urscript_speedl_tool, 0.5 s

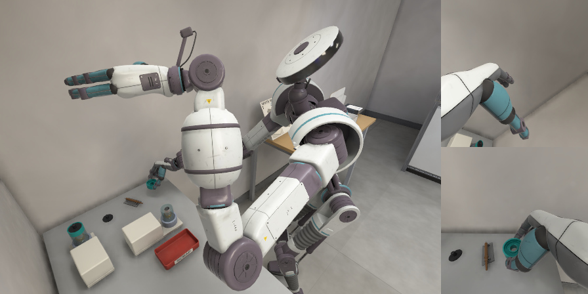R -392 840 983, -53 76 -37, -58 -1 82, 33, tips 22 20 153, 22 93 155, 9 54 83. L -285 156 561, -86 15 49, 51 7 86, 119, tips 21 14 152, 30 -130 154, 6 -130 154. Base. Camera 923, -1 53 85, 100 2 0

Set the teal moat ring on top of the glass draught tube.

speedl(in_tool([0.090, -0.215, -0.067, 0.09, 0.00, -0.11]), a=5) # right
rq_move(216) # right
set_thumb([0.000, 0.000, 0.000]) # right
set_index([0.000, 0.000, 0.000]) # right
set_middle([0.000, 0.004, -0.005]) # right
speedl(in_tool([0.000, 0.000, 0.000, 0.00, 0.00, 0.00]), a=5) # left
rq_move(0) # left
set_thumb([0.000, 0.000, 0.000]) # left
set_index([0.000, 0.000, 0.000]) # left
set_middle([0.000, 0.000, 0.000]) # left
set_base([0.000, 0.000, 0.000])
